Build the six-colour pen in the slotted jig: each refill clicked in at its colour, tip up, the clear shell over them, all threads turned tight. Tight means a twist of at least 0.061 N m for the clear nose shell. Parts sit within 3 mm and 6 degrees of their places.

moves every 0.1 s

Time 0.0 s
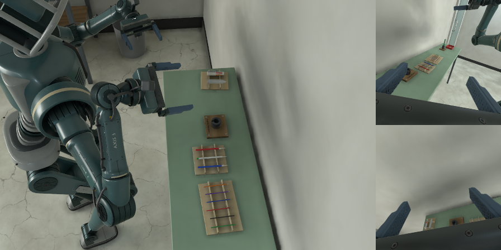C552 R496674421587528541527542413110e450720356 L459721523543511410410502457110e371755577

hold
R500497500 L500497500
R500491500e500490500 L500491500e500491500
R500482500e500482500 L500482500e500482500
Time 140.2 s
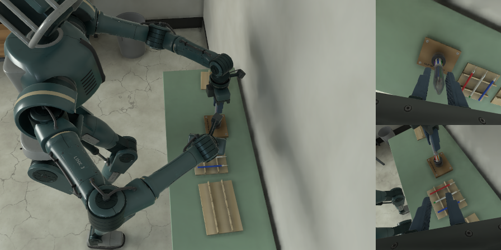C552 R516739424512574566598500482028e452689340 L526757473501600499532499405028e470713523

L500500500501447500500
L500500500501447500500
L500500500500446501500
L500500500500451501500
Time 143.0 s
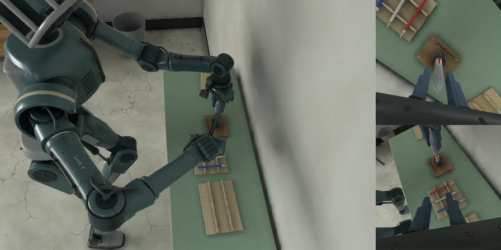C552 R516739424512574566598500482028e452689340 L526757473500600498446501584028e464726508

L500500500500500500496
hold
L500500500500500500496
L500500500
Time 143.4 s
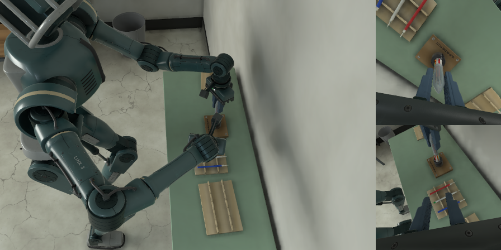C552 R516739424512574566598500482028e452689340 L526757473500600498446501584020e464726508

L500500500500500500496
hold
L500500500500501500496
hold
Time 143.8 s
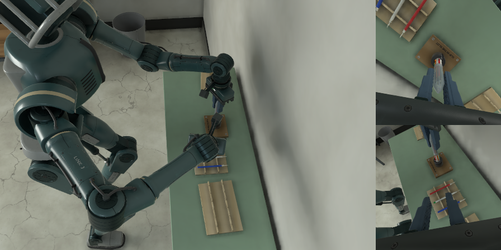C552 R516739424512574566598500482028e452689340 L526757473499600498447501585018e464726508

L500500500500504500496
L500500500500522499500
L500500500499543499500e505494512
L500500501499554500500
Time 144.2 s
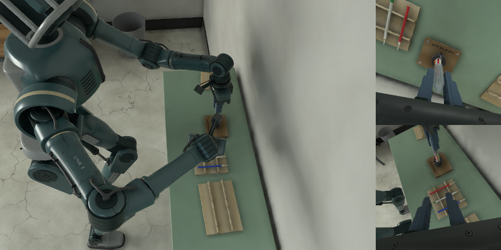C552 R516739424512574566598500482028e452689340 L526757473500600498485502599018e464725510

L501500501500556500500
L500500500500556499500
L500500500500556499500
L500500500500556500500
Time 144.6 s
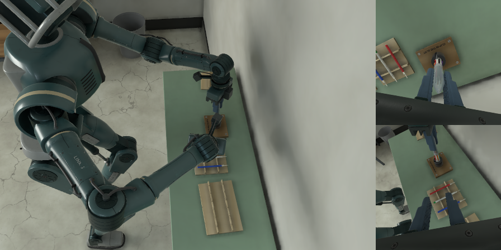C552 R516739424512574566598500482028e452689340 L526757473500600499561501579018e466722514

L501500500500556500500
L500500500499556500500
L500500500499556500500
L500500500500557499500
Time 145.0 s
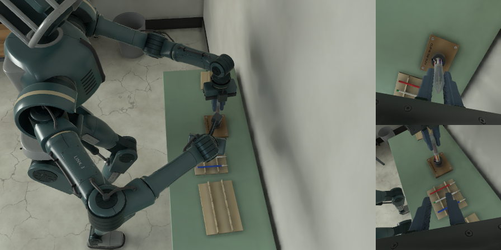C552 R516739424512574566598500482028e452689340 L526757473500600500599500511018e468719517

L500500500500557499500
L500500500499556500500
L500500500499556500500
L500500500500556500500
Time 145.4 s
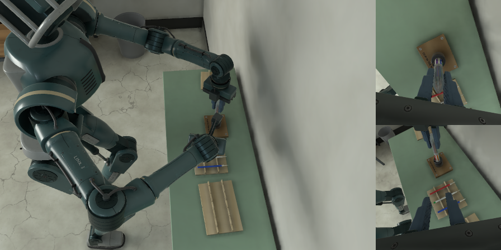C552 R516739424512574566598500482028e452689340 L526757473501600500576499435018e469716520

L500500500500555500500
L500500500500544500500
L500500501500532500500
L500500501500526500500
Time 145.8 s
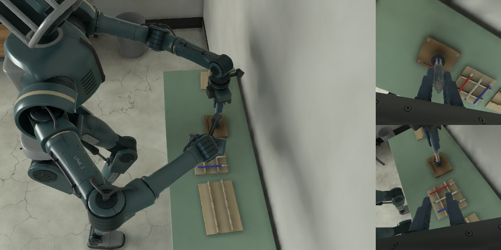C552 R516739424512574566598500482028e452689340 L526757472501600499528499404018e470714522

L500500501500524500500
L500500501500524500500
L500500500500524500505
L500500500500524500500
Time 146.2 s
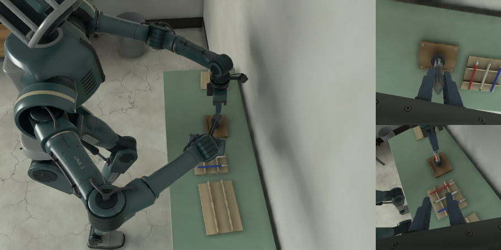C552 R516739424512574566598500482028e452689340 L526757472502600499494499400017e470713523

L500500501500523500500
L500500501500515500500
hold
hold
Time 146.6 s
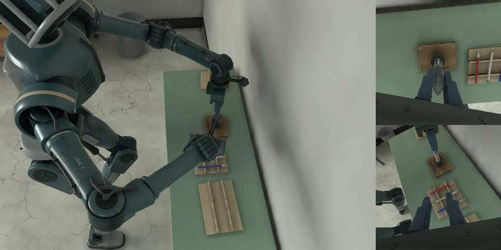C552 R516739424512574566598500482028e452689340 L526757472502600498477499403018e470712523

L500500501501500500511
hold
hold
hold
L500500500500497500500
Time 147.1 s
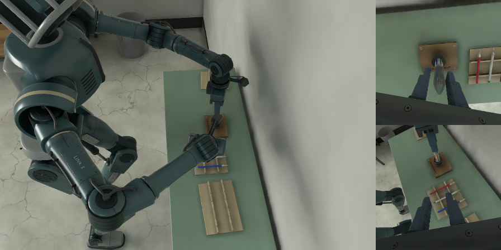C552 R516739424512574566598500482028e452689340 L526757473502600499477500403029e471712523

L500500500500482500500
L499500500500466501500
L499500499500457501500
L500500500500456500500
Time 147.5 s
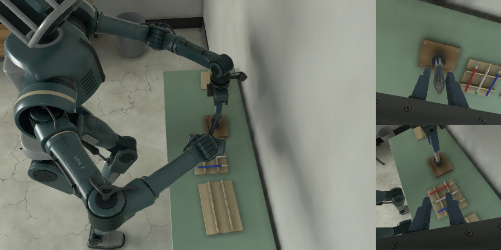C552 R516739424512574566598500482028e452689340 L526757473501600499517499401029e470713522

L500500500500456500500
L500500500500458500500e499503498
L500500500500473500500
L500500500500489500500
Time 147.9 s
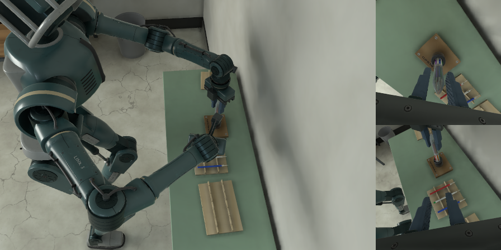C552 R516739424512574566598500482028e452689340 L526757473501600499565499424029e470715521

hold
L500500500500500500496
hold
L500500500500501500496
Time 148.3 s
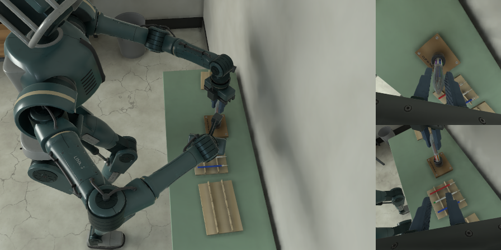C552 R516739424512574566598500482028e452689340 L526757473501600499567499426025e470715521

L500500500500500500496
L500500500500500500496
L500500500500500500496
L500500500500500500496
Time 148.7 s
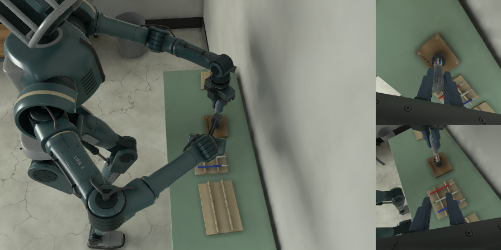C552 R516739424512574566598500482028e452689340 L526757473501600499567499426018e470715521

hold
L500500500500502500496
L500500500500510500500
L501500500500519500500
L501500501500523500500
